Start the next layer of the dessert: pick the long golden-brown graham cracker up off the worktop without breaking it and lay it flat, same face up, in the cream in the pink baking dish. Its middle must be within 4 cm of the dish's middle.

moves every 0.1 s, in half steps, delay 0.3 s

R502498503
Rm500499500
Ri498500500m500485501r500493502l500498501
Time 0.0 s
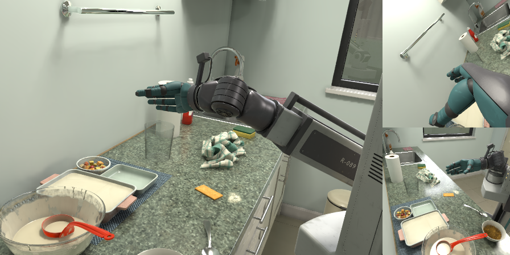C519 R475558466401515506509519598093t515490622i521603619m504605623r487605619l472601598e545559439

Ri496500500m500461494r500464501l501481507
Ri495500500m501442477r501442485l504457503
Rm502448466r503438464l509439482
Rm502469470r504460461l509451468
Ri499500500m501488483r503483471l507473470
Rm501497493r501497489l503492483
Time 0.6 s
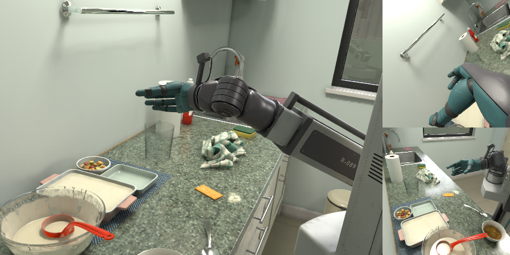C519 R475558466401515506509519598075t515490622i517603619m505557612r487560616l474572605e546559439

Rm500499497r500499494
R507508513499502498500t500504500i500497501r500499497l501499497
R516522523498504494500t500508500i500494502
R529536536496508488500t500510500i499491503
R537546547494512485500t500511499i499490502
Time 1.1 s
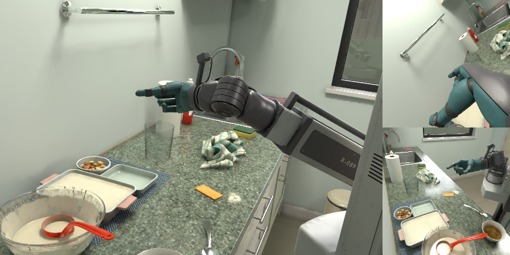C519 R475558466401515506509519598065t515490622i516603619m506537587r491532580l481533572e546559439

R545554556493516480500t500510496i499490497
R549560558491520474500t500511489i500490492
R551562557492522471500t500509489i500494493
R549560554490522470500t500502496i500496493
R548558552490524470500t500502496i500497495
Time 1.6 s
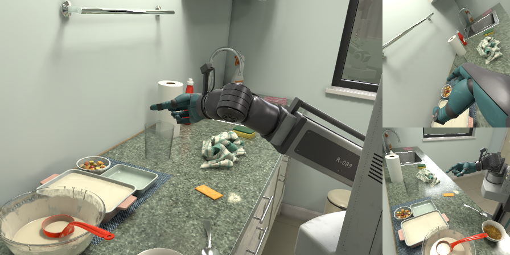C519 R485571478406530515522521595042t515506620i515589620m506537587r491531579l481532571e550563445

R547560548490524470500t500504499i501495500m500499499r500500498l501500499
R547560548490524470500t500501497i500499498m501500500r500500499l501500500
R547560548489522468500m500500501
R547562545490522470500m500500501
R549566544490524470500
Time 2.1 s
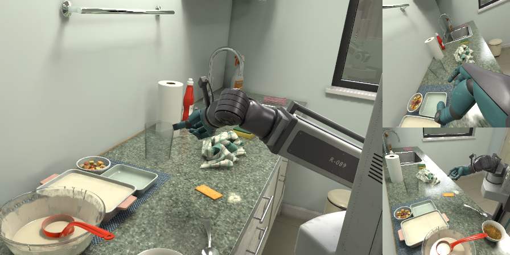C519 R499589492423556530547520586030t515514610i515581612m506536586r491531578l482532570e550567452

R549572544490524470500
R548576542490522470500
R545580539492520471500
R540582535492518476500
R534580527493516480500
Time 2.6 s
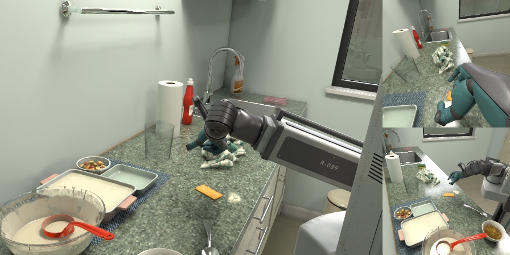C519 R514609504449577538569510572032t515513609i515582610m506536587r491531578l482532570e547575460

R526570518494512485500
R515556511496508488500
R510542507497506492500
R505524504
R502508503
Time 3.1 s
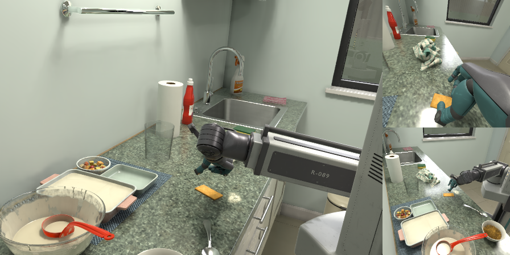C519 R523629510469587539579500562032t515513609i515582610m506536587r491531578l482532570e544590468

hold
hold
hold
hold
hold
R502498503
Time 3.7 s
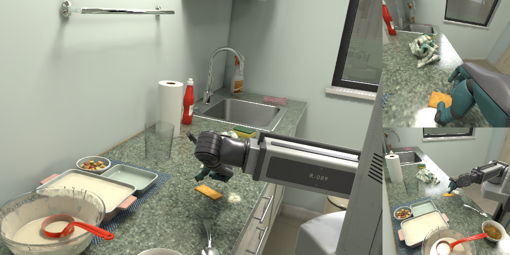C519 R525635511473588539580499559032t515513609i515582610m506536587r491531578l482532570e543595469

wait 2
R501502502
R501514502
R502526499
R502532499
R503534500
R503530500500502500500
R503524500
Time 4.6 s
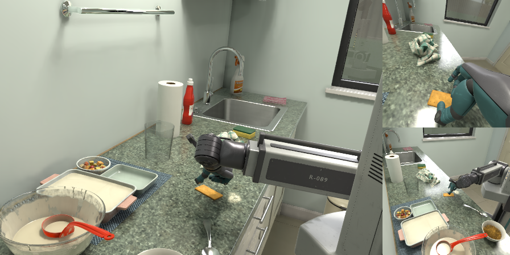C519 R525638511473588539580499559032t515513609i515582610m506536587r491531578l482532570e543597469

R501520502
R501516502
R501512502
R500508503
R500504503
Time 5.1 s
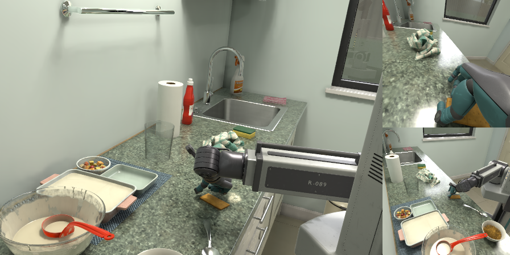C519 R525646510473588539581498559032t515513609i515582610m506536587r491531578l482532570e543604468

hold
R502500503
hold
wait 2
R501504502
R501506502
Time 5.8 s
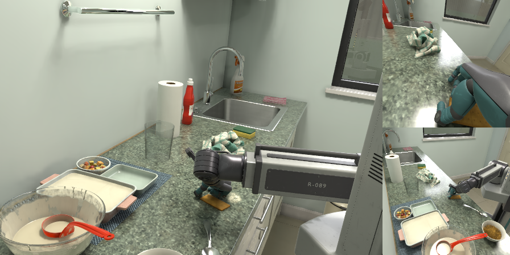C519 R525648511473588539581498559032t515512609i515582610m506536587r491531578l482532570e543605469

Rt499500500
hold
Rt498500501
hold
Rt497500501
R501490502
R502476496499500498500t497500501
R504462485495500496500t499500500
R507458473494502495500t501500500
R510466463493502493500
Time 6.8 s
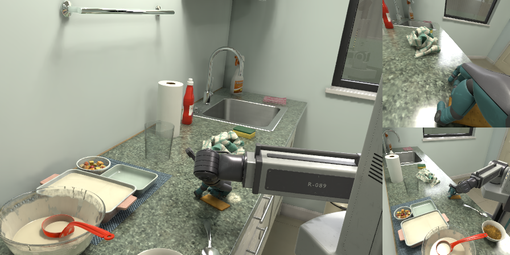C519 R525648510473588539581499559032t516513609i515583610m506536587r491531578l482532570e543605468

R509478459491502494500
R509488464492502496500
R506496474495502496500
R503500488
R502500499
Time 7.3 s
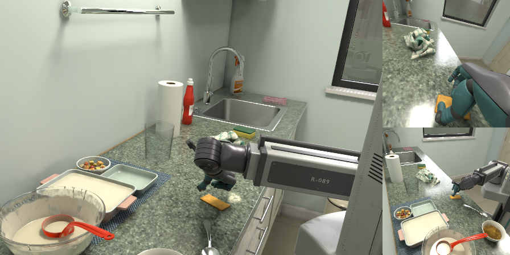C519 R527639501478592534581498558032t514513610i515582610m506536587r491531578l482532570e542596464

hold
hold
R501516502
R503532500
R501536502
R501530502
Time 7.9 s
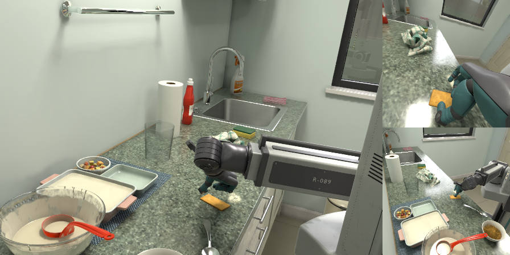C519 R528638497480593532582498557032t515513610i515582610m506536587r491531578l482532570e542595461

R501524502
R501520502
R502514503
R502508503
R501506504
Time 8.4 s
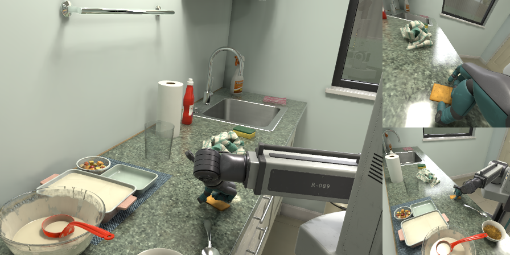C519 R528647497480593532582498557032t515513610i515582610m506536587r491531578l482532570e542602461

R501506504499498498500
hold
hold
R501506504t500502498i501498497
Rt500506497i501495495
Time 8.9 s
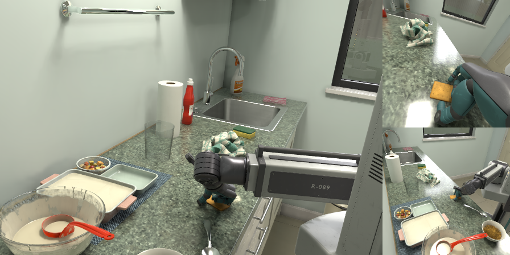C519 R528648497479593532582499558032t516513609i515582610m506536587r491531578l482532570e543603461

R501508504
Rt500505498i501496498
Rt500505498i501496499
Ri501495500
Rt500504499i500495500
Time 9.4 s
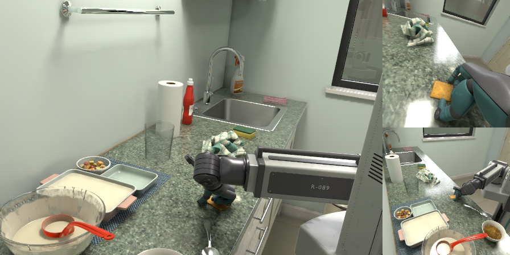C519 R527649497479593531581499558024t517518606i516578605m506536587r491531578l482532570e543604461

Rt500501500i500498500m500500499
Rt500503499i500497498m500499497r500499496l501500498
Rm500498496l502499496
Rt500504499i501496499m500498496r500499496
R501494502m500498496r500499496l501499496
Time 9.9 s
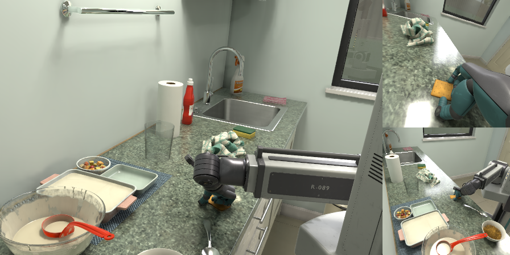C519 R528649497480593531581498558020t517521605i517575606m506536587r491531578l482532570e542604461

R501488502m500498496r500499496l501500497
R500480503m500499496r500499496
R498472504r500499496l501501498
R491462501r500500497l501500499
R480452500i500497499m500501499l501500500
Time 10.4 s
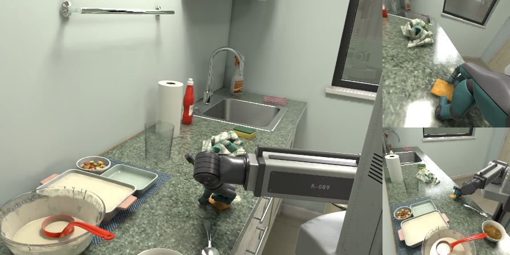C519 R528648497480593531581498558016t517522605i517573605m506533580r492530573l483531564e542603461

R460452497500498500500
R444454494500494500500
R424460491501488502500
R411466490501484502500
R401472490500480500500
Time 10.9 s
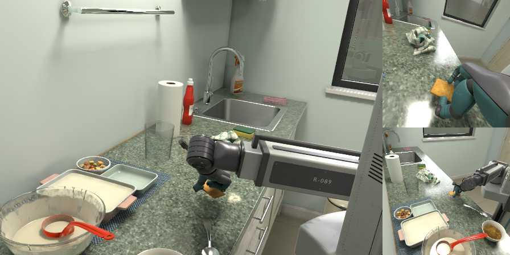C519 R521636496479593531581498559016t517523605i517573605m506534578r492530570l483531562e537594461

R399478490498478501500t500503499i500496499
R400484488500478503500m500500499r500500498
R399488487500476503500r500500497l501500500
R397492488498474501500t500504499m500499498
R399494490498474501500l501500499
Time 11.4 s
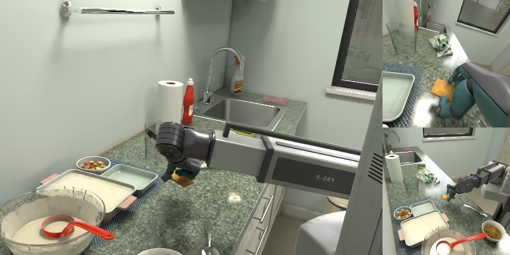C519 R494628493475593527570498572016t517522605i517573605m506534578r492530570l483531562e517587457

R396496489500476503500
R397500488500476503500
R400502488500478503500
R403506489500480503500
R409510490500482503500
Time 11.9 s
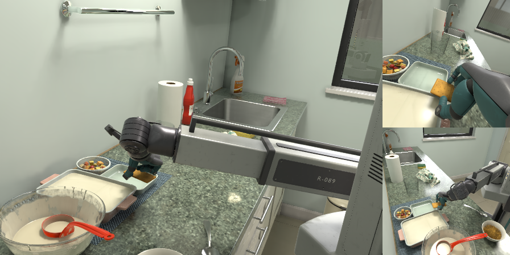C519 R468626489470593521554499584016t517522605i517573605m506533576r492530569l483531561e497584454

R417512491498486501500
R433514492498490501500
R446516494500494503500
R463518497
R477516499t500503499l500500501
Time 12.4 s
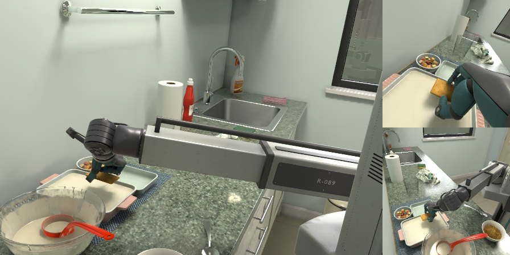C519 R439629485466593514537499593016t517522605i517573605m506533576r492530569l483531561e476585451

R490510503m500501501r499500500l500501502
Ri500497499m500501502
hold
hold
R501512502
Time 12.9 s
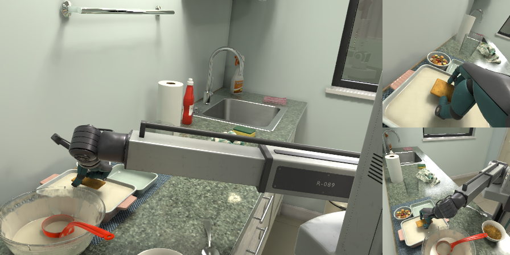C519 R431633484465593514536500593016t517522605i517573605m506533576r492530569l483531561e468589450

R501524502
R501526502
R502522503
R502518503
R501512502
hold
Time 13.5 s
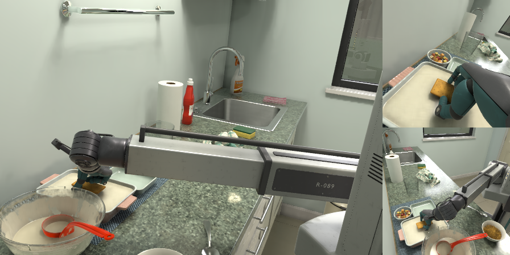C519 R431636484465593514536500593016t517522605i517573605m506534578r491530570l482531562e468593450

hold
R501498504
hold
hold
hold
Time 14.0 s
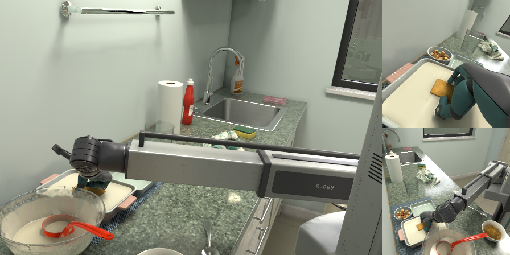C519 R432640484465593514536500593016t517522605i517573605m506534578r491530570l482531562e468595450

Rt500501500i500498500r501500500
R501498502t501500500i500500499r500500501l501500500
R501496502t500499500i500501500r499500500l500500499
R501494502r499500500l499500500
R502492503t499498501i500502500m500500501l500500501
R502490503t499495502i499505500m500501505r500501503l500500504
R502482503t498491504i498508505m500502507l501501505
R504470502m500502507r500501503l500501504
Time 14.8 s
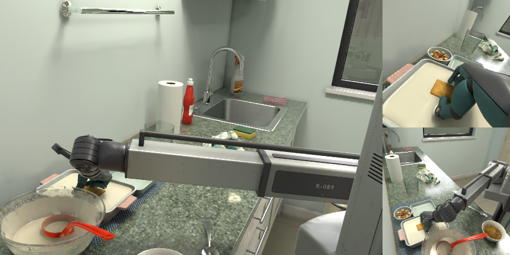C519 R431639484465593514536500593017t517522605i517574605m506534578r491530570l482531561e468595450

R508456501r500501503
R516446501501500504500r500501503l500501502
R530434498505500514500m500501501l500501502
R544428496508500521500r500500502l500500504
R555432495509500526500
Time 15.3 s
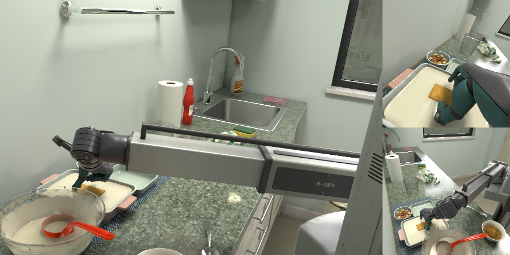C519 R432634484465593514536500593030t515514609i515582609m506535585r491531574l482532566e469589450

R563438494511500529500
R561446493510500527500
R554458496508500521500
R543470498505500514500
R530480498503500508500
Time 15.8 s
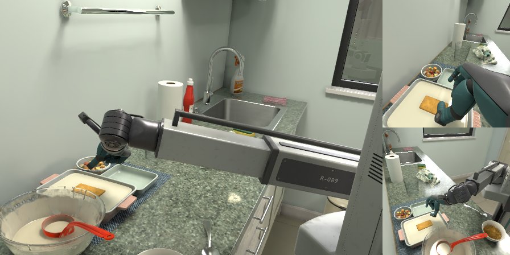C519 R444614482447582520536500593032t515513609i515582610m506537586r491531578l481532570e489578446

R517490500
hold
hold
hold
hold
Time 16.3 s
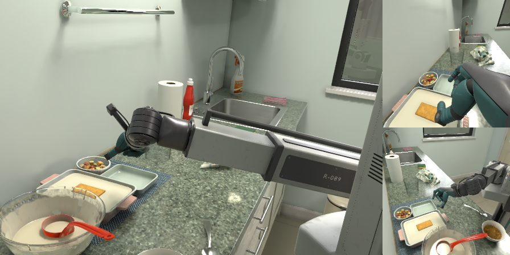C519 R454606481437574524535500594032t515513609i515582610m506537586r491531578l481532570e503576444

hold
hold
hold
hold
hold
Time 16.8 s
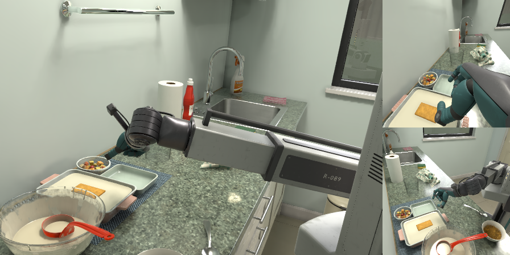C519 R454606481438574524536500593032t515513609i515582610m506537586r491531578l481532570e503576444

hold
hold
hold
hold
hold
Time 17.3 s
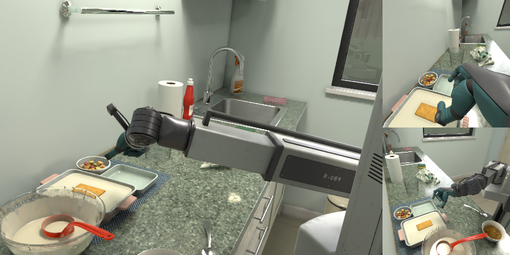C519 R454606481438574524536500593032t515513609i515582610m506537586r491531578l481532570e503576444

done
